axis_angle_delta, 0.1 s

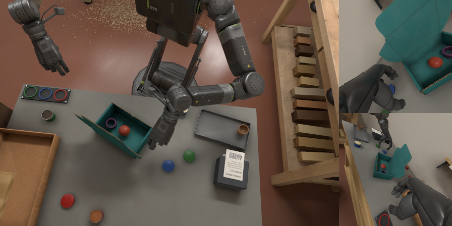R 488 -232 217, 0 0 -100, 56 83 0, 26, tips 15 26 124, 23 67 125, 6 68 125, -10 40 66, -21 39 60. L 543 219 111, 1 0 -100, -99 11 -1, 62, tips 15 -8 125, 24 -85 126, 6 -85 126, -10 -40 66, -22 -39 59. Base. Camera 776 341 1009, -36 -13 -92, -44 89 4

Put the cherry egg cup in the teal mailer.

right position: 0.0 0.0 0.0; rotation: -1.00 0.09 -0.04 0.1; gripper: 2.6; thumb: 0.0 0.0 0.0; index: 0.0 0.0 0.0; middle: 0.0 0.0 0.0; ring: 0.0 0.0 0.0; little: 0.0 0.0 0.0
left position: -3.2 4.7 -0.1; rotation: 0.01 0.09 -1.00 0.5; gripper: 6.3; thumb: 0.0 0.0 0.0; index: 0.0 0.0 0.0; middle: 0.0 0.0 0.0; ring: 0.0 0.0 0.0; little: 0.1 0.0 -0.1
base: 0.0 0.0 0.0
